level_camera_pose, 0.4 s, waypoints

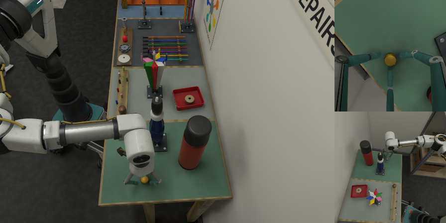R -56 881 262, 0 100 0, 85 0 53, 50, tips 0 -32 200, 27 16 199, -27 15 200. Base. Camera 911, 3 84 54, 100 -4 0
R486720315500600500585500553050t500500500i500500500m500500500 B500500500

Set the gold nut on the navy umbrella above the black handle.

R486724315500600500585500553050
